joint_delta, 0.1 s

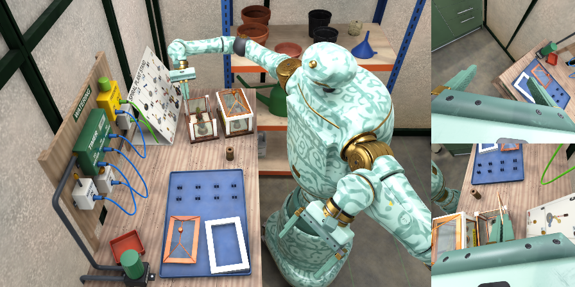R joints 79 81 -64 78 -89 111 -119, 457 -457 211, 10 66 -75, 99 -15 0, 2. L joints 19 85 31 128 125 -120 -88, 416 431 363, 63 9 -77, 27 -96 11, 110. Torso joints 296. Base. Camera 708 756 1154, -20 -67 -71, -94 34 -5

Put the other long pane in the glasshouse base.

R494499499499504493499498 B500500500
